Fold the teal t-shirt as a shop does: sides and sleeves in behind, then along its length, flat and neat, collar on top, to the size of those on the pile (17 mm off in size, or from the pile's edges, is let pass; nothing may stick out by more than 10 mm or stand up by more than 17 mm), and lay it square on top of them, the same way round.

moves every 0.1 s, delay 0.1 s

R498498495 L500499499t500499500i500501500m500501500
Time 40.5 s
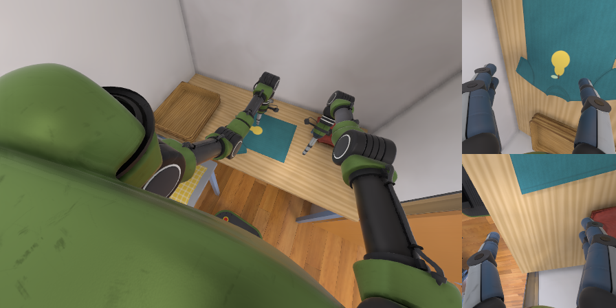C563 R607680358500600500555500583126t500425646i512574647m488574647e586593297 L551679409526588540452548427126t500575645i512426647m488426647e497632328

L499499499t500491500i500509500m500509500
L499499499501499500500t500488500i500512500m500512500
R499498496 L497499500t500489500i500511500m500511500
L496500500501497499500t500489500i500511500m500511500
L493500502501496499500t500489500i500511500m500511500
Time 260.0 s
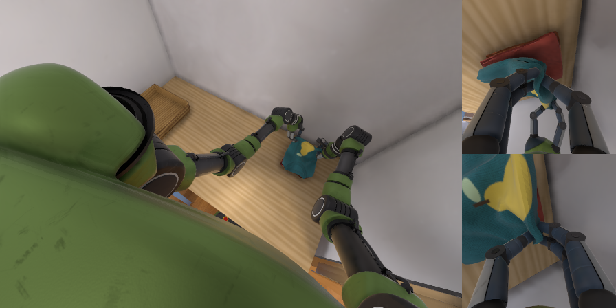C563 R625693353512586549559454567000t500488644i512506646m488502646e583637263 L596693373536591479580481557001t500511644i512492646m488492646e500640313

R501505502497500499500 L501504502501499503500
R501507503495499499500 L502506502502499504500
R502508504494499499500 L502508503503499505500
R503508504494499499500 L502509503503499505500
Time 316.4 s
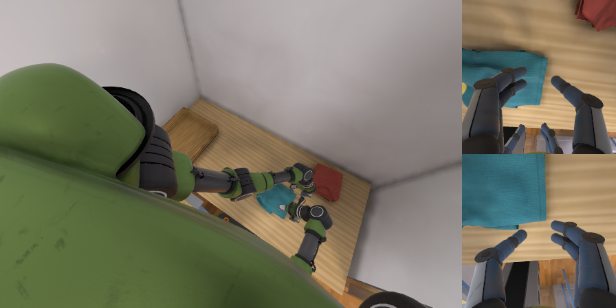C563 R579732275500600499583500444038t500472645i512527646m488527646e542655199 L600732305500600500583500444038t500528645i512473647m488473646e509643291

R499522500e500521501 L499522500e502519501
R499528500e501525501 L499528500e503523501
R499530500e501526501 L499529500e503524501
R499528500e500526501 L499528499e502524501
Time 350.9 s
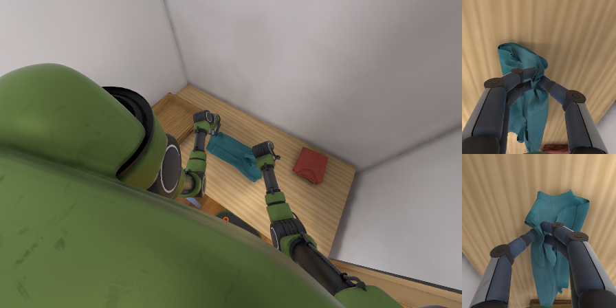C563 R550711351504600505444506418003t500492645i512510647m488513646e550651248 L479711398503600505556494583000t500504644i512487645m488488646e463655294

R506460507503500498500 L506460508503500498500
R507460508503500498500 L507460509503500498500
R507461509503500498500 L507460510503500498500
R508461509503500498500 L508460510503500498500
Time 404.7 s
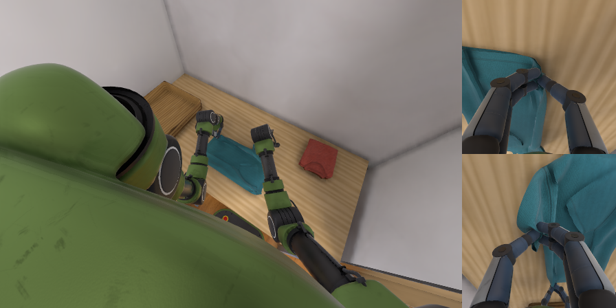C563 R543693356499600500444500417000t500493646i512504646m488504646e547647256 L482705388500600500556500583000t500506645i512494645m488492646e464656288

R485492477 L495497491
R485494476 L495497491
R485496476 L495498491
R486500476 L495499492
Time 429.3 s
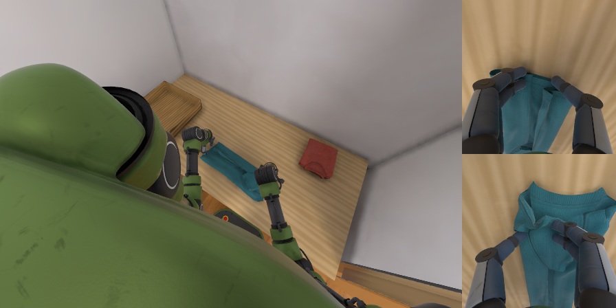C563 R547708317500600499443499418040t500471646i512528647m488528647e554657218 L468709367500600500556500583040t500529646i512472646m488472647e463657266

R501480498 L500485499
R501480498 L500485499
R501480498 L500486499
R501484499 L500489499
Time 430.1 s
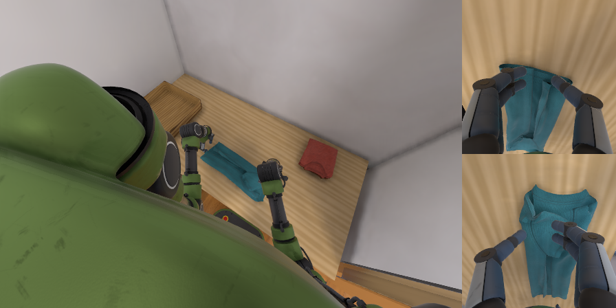C563 R547697317500600500443499418040t500471645i512528647m488528647e553657219 L468702367500600500556500583040t500529646i512472646m488472647e463657267

hold
Rt500504500i500495499m500496500
Ri500494499m500495500
Rt500504500i500494500m500495500
R501500499t500504500i500495500m500495500
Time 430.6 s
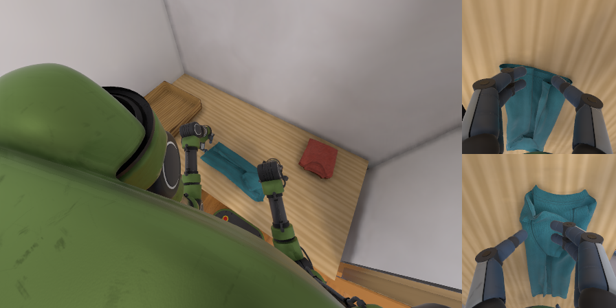C563 R548697317500600499443499418035t500474645i512525646m488526647e553657219 L468701367500600500556500583040t500529646i512472646m488472647e463657267

Rt500504500i500496500m500495500
Rt500504500i500495500m500495500
Rt500504500i500495500m500495500
Rt500504500i500495500m500495500
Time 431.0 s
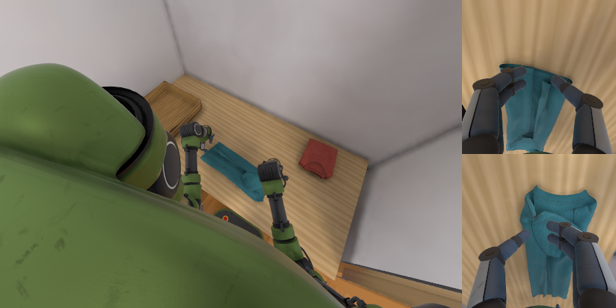C563 R548697317500600499443499418024t500478645i512519646m488520647e553657219 L468701367500600500556500583040t500529646i512472646m488472647e463657267

Rt500504500i500495500m500495500
Rt500504500i500495500m500495500
Rt500504500i500495500m500495500
Rt500504500i500495500m500495500
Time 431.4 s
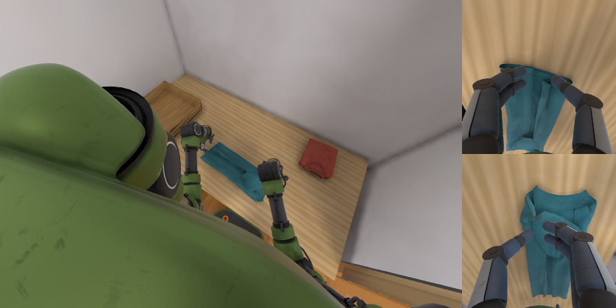C563 R548697317500600499443499418014t500483645i512514647m488514647e553657219 L468701367500600500556500583040t500529646i512472646m488472647e463657267

Rt500504500i500495500m500495500
Rt500504500i500495500m500495500
Rt500504500i500495500m500495500
Rt500504500i500496500m500495500
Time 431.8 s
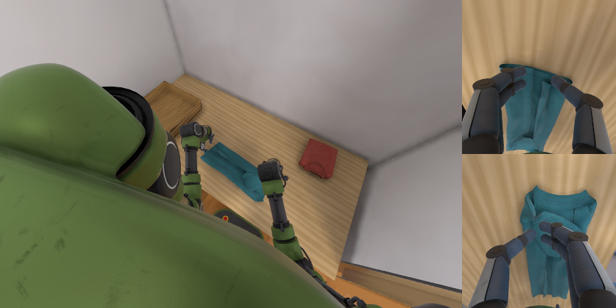C563 R548697317500600499443499418004t500488645i512508647m488509647e553657219 L468701367500600500556500583040t500529646i512472646m488472647e463657267

Rt500504500m500497500
R501499498t500504500
R503499498501499499500t500502499i500497499m500497499
R504500498t500508496i500492497m500492497
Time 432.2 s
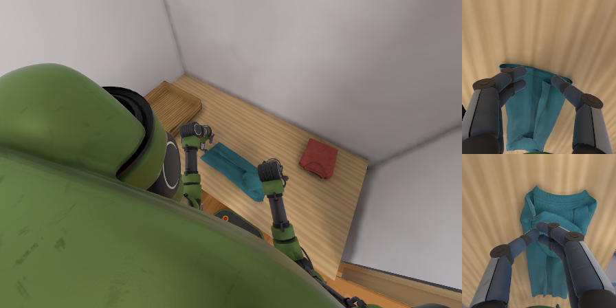C563 R548697317500600499443499418000t500492645i512504647m488504647e553657219 L468701367500600500556500583040t500529646i512472646m488472647e463657267

R505500498t500516491i500486493m500486493
R505500499t500517491i500486493m500486493
R505500499t500510495i500492496m500492496
R505500498t500502500i500498499m500498499
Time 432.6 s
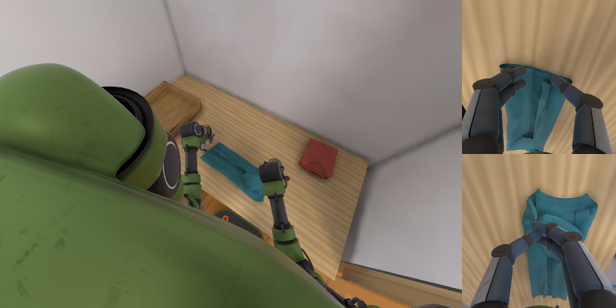C563 R549697316500600500444500417000t500496643i512501645m488501645e554657218 L468701367500600500556500583040t500529646i512472646m488472647e463657267

R505500498t500498501i500501500m500501500
R505500498i500501500m500501500
R504500498
R503500498
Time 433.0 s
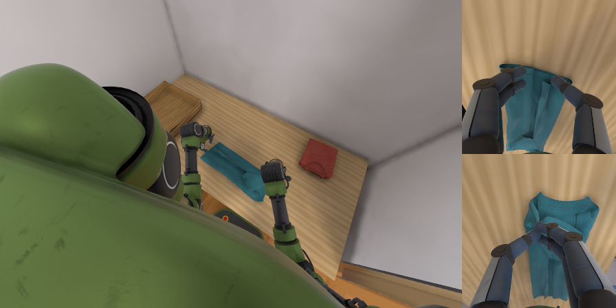C563 R551697316500600500444500417000t500494644i512503646m488503646e554657218 L468701367500600500556500583040t500529646i512472646m488472647e463657267

R502500499
hold
R501501499
R501504499
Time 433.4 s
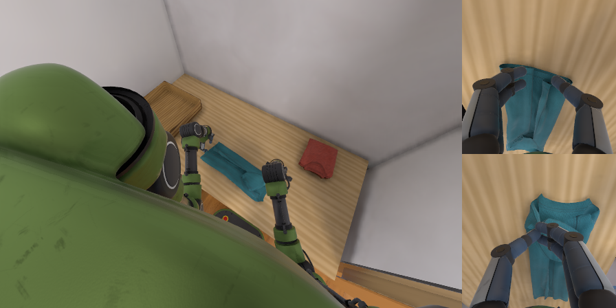C563 R552697316500600500444500417000t500494644i512503646m488503646e554657217 L468701367500600500556500583040t500529646i512472646m488472647e463657267

R501508498t500501500i500499500m500499500
R502511498
R502512499
R502512499
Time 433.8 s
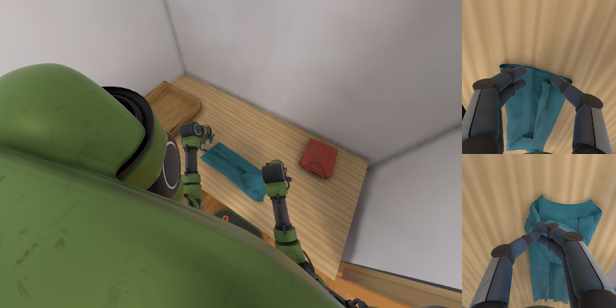C563 R552699316500600500444500417000t500494644i512503646m488503646e554657217 L468701367500600500556500583040t500529646i512472646m488472647e463657267

R502512499
R503512499
R503512499
R503512499t500508496i500491496m500492496
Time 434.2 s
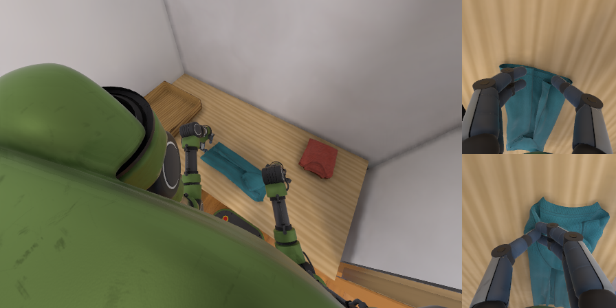C563 R553704316500600500444500417000t500494644i512503646m488503646e554657216 L468701367500600500556500583040t500529646i512472646m488472647e463657267

R503511499t500516491i500485493m500486493
R504511499t500519489i500483491m500483491
R504510499
R503508499
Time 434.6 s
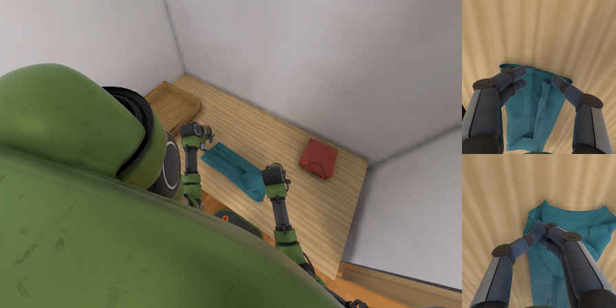C563 R554708316500600500444500417000t500497643i512500645m488500645e554657216 L468701367500600500556500583040t500529646i512472646m488472647e463657267

hold
hold
hold
hold
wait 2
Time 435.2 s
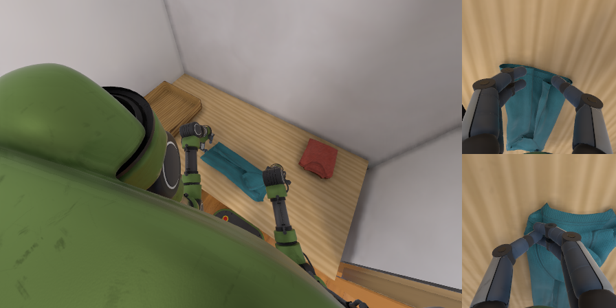C563 R555710316500600500444500417000t500497643i512500645m488500645e554657215 L468702367500600500556500583040t500529646i512472646m488472647e463657267

hold
R500501499
hold
R501502498
R501502498
R502503498
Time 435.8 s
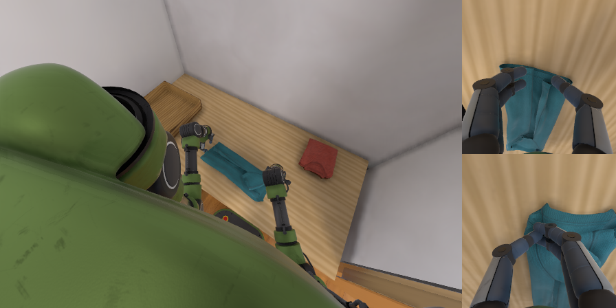C563 R555711316500600500444500417000t500497643i512500645m488500645e554657215 L468701367500600500556500583040t500529646i512472646m488472647e463657267

hold
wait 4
R500500499
R500497498
R500491498
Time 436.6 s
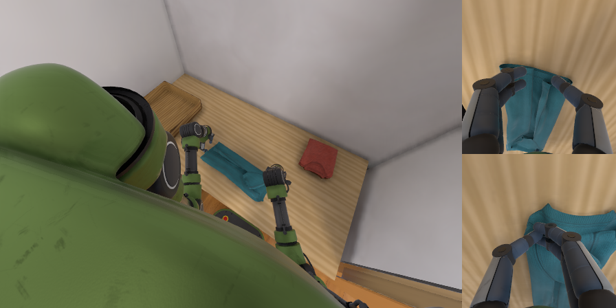C563 R556711316500600500444500417000t500497643i512500645m488500645e554657215 L468702367500600500556500583040t500529646i512472646m488472647e463657267

R500486498
R499481498
R498478499
R496477498
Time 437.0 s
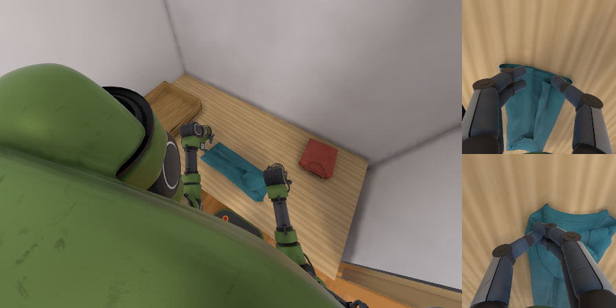C563 R555706315500600500444500417000t500497643i512500645m488500645e554657215 L468701367500600500556500583040t500529646i512472646m488472647e463657267

R494477498
R492478497
R491478497t500514492i500488493m500488494
R491478497
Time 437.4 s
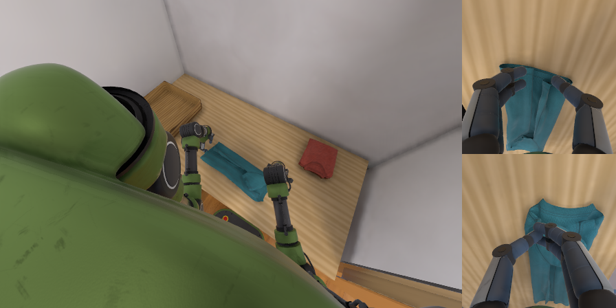C563 R554699315500600500444501417000t500497643i512500645m488500645e554657216 L468701367500600500556500583040t500529646i512472646m488472647e463657267

R491478497m500488493
R491480497
R491481498t500509494i500492495m500492495
R493486498t500504498i500497498m500497498
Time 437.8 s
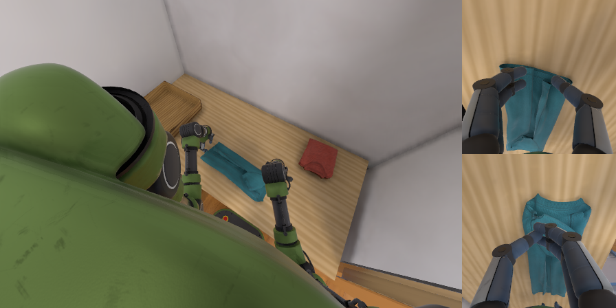C563 R551692314501600500444501417000t500497643i512500645m488500645e554657217 L468701367500600500556500583040t500529646i512472646m488472647e463657267

R496491498t500498500i500501500m500501500
R499496498t500497501i500502501m500502501
hold
Ri500501500
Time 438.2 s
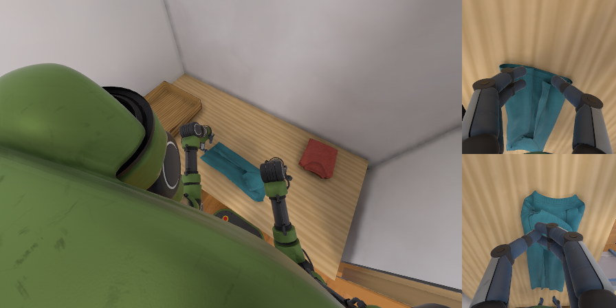C563 R549688314501600500444501417000t500495643i512502646m488502646e554657218 L468701367500600500556500583040t500529646i512472646m488472647e463657267

Rm500501500
hold
Rt500498501i500502501m500502501 Lt500504500i500496500m500496500
Rt500483505i500517505m500517505 Lt500513500i500488500m500488500
R499500499t500456507i500543506m500543506 Lt500520500i500480500m500480500
R498500499500501500500t500439501i500559501m500560501 L501499499t500525500i500475500m500475500
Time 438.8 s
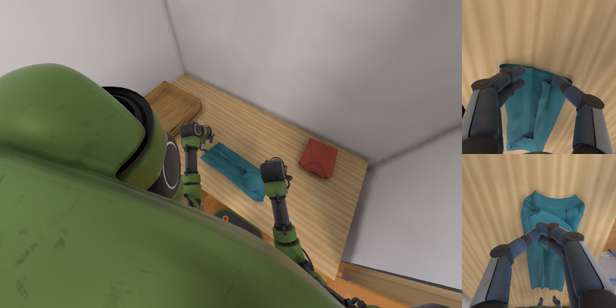C563 R549688314500600500444500417000t500491645i512506647m488506647e554657218 L468701367500600500556500583048t500533646i512468647m488468647e463657267

R497500500t500452497i500547498m500548498 L502499498t500524500i500473500m500473500
R496500501t500472494i500532494m500532494 Lt500519500i500477500m500477500
R494501501500501500500t500490497 L502499497t500515499
R493501501 L503498496i500493499
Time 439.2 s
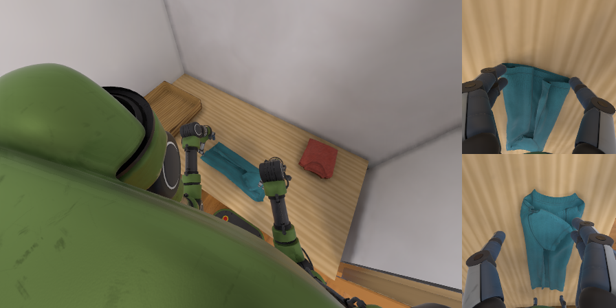C563 R548688314500600500443500418115t500432647i512563649m488564649e554657219 L468701367500600500556500583108t500562646i512437647m488437647e463657267

R491501502500501500500i500502499m500502499 L504498496
R490501502500502501500 L505498495500501500500
R489501503 L505498496
R489502503500502500500 L505498495
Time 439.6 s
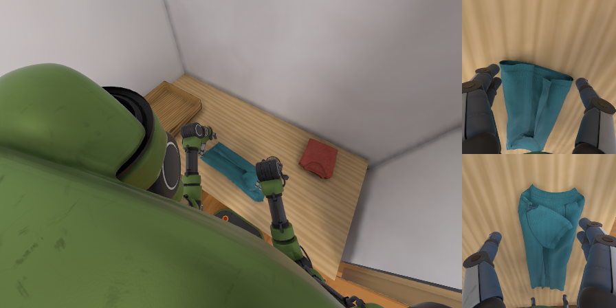C563 R545689315500600500442500418124t500429645i512570647m488570647e553657220 L469701366500600500557500582123t500570645i512431647m488431647e463657266

R488502503 L505498495
R488502503500502500500 L505498495
R488501503 L505498495500501500500
R489502503500502500500 L505498495
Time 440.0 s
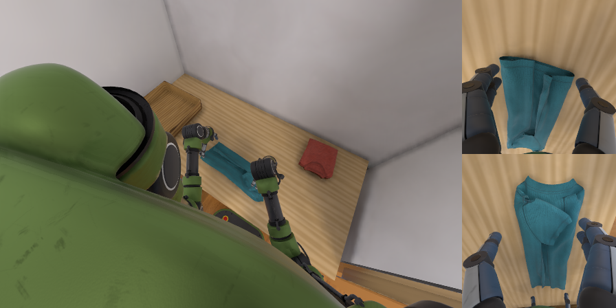C563 R541690317500600500440500420124t500428645i512570647m488570647e552657222 L471701365500600500557500582123t500570645i512431646m488431647e463656265

R489502502 L505499495
R489502502500502500500 L505499495
R488502502 L505498495500501500500
R489502503500502501500 L506498495
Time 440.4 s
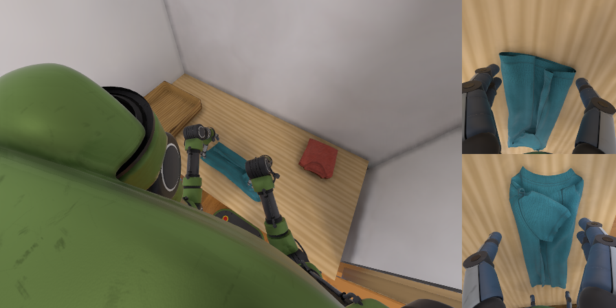C563 R537691318500600500439500421124t500429645i512570647m488570647e551657225 L473700363500600500558500582123t500570645i512431646m488431647e462656263

R489503503 L506499495
R490504503500502500500 L506499495
R490505502 L505500495
R491506502 L505500495
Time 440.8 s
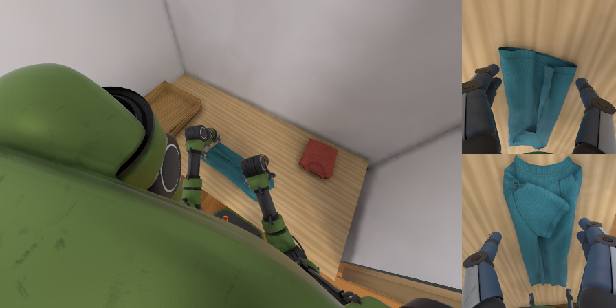C563 R533692319500600499437499422124t500429645i512570647m488570647e550656227 L475700362500600500559500581123t500570645i512430646m488431647e462656262

R491507502501501500500 L505501495
R492507502 L506501495
R493508502 L506501495
R493509502 L506501495
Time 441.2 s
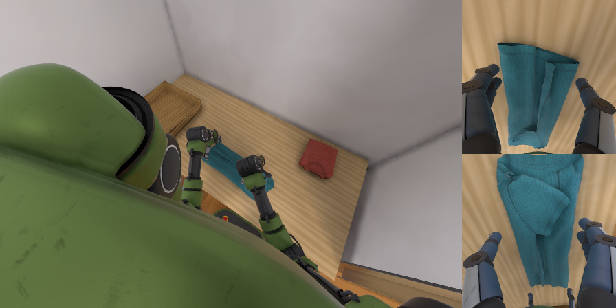C563 R530694321500600500436500423124t500429645i512570647m488570647e549656228 L476701361500600500559500581123t500570645i512430646m488431647e462656261

R493509502 L506502495
R493509501500501500500 L506502494
R494509501 L506502494
R494509501 L505502495
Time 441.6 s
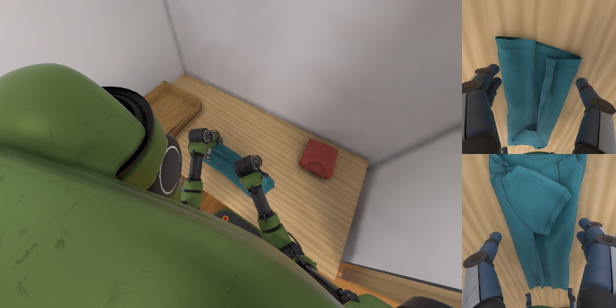C563 R527698322500600500436500423124t500429645i512570647m488570647e548656229 L479702359500600500559500581123t500570645i512430646m488431647e461656260

R494508502 L505502495
R495507502 L505502496
R496506501 L504501496
R497504500 L503500497
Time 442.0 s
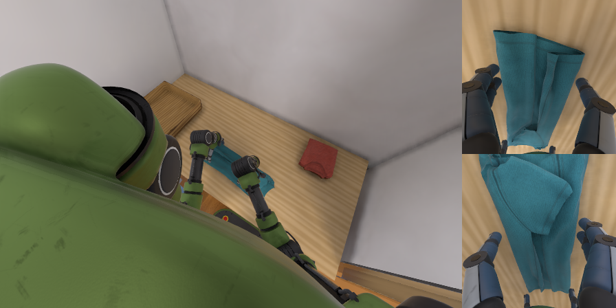C563 R525701323500600500435500424124t500429645i512570647m488570647e548655230 L480702358500600500559500581123t500570645i512430646m488431647e460656258

R498503499 L502500497
R498502499
hold
R499501499 L500500498
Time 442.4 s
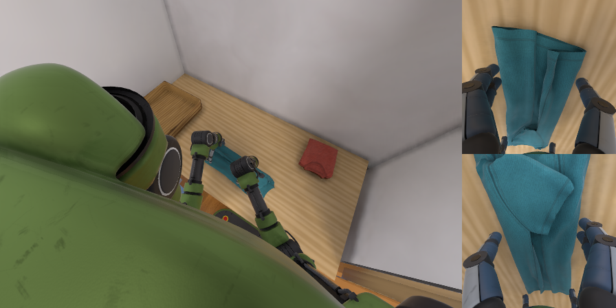C563 R525702323500600500435500424124t500429645i512570647m488570647e547655231 L481703357500600500559500581123t500570645i512430646m488431647e460655258

R500501499 L500501499
R500504499 L500504499
R500507499 L500506499
R500509498 L500508499
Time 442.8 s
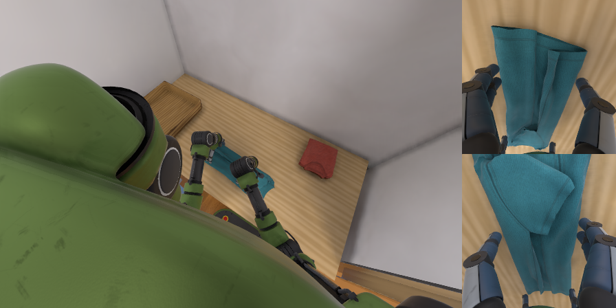C563 R524703323500600500435500424124t500429645i512570647m488570647e547655231 L481704357500600500559500581123t500570645i512430646m488431647e460655258

R500509498 L500508498
R500508498 L500508498
R500508499 L500508498
R500509499 L500508499
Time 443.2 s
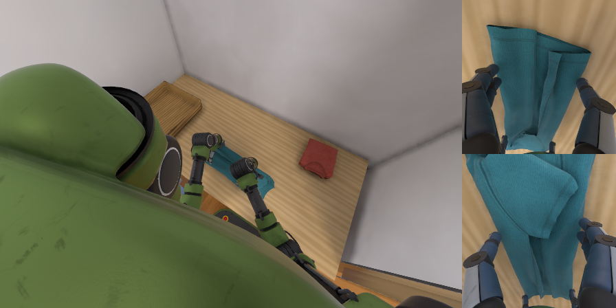C563 R524706323500600500435500424124t500429645i512570647m488570647e547655230 L481707357500600500559500581123t500570645i512430646m488431647e460655257

R500508499 L500508499
R500506499 L500506499
R500504499 L501504499
hold
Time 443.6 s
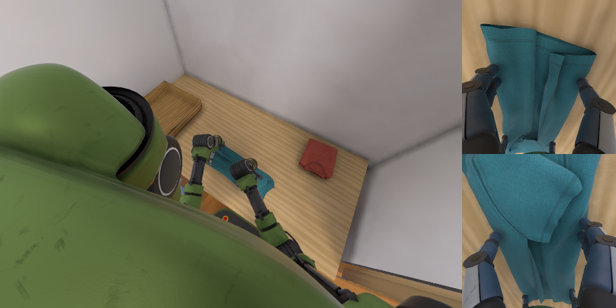C563 R524709323500600500435500424124t500429645i512570647m488570647e547655230 L481710357500600500559500581123t500570645i512430646m488431647e460655257

hold
L500499499
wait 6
R500500499 L500500499
R500502499 L500502499
L500504499
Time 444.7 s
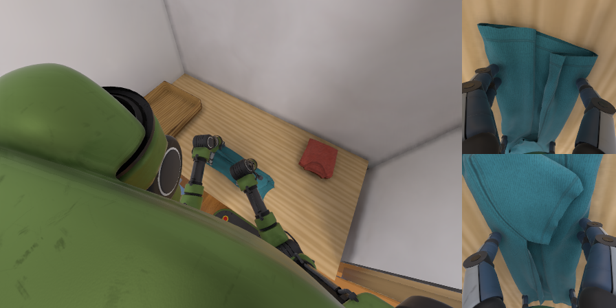C563 R524710323500600500435500424124t500429645i512570647m488570647e547655231 L481710357500600500559500581123t500571645i512430646m488431647e460655257

R501502499 L500505499
L500505499
R500501498 L500504499
R500502498 L500505498
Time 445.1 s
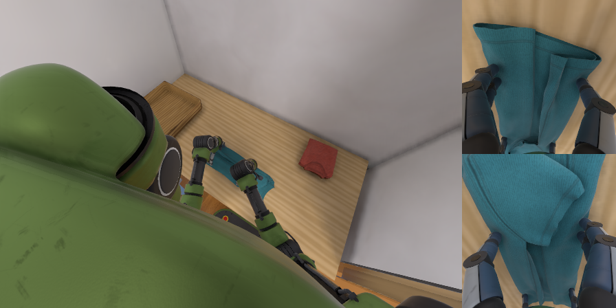C563 R524711323500600500435500424125t500428645i512570647m488570647e547655231 L481712357500600500559500581124t500571645i512430646m488430647e460655258

R500502499
R500502500t500501500
R500502500 Lt500499501m500501500
L500503499
